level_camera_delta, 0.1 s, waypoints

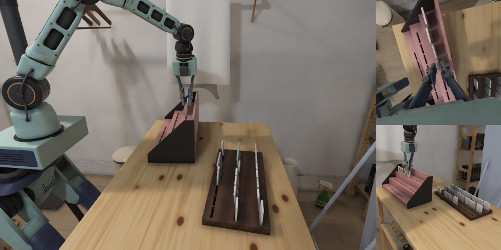R -13 299 999, 2 99 14, 100 -1 -8, 15. Base. Camera 482, -1 38 92, 100 3 0

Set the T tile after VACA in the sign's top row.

R518472481499524502499 B500500500
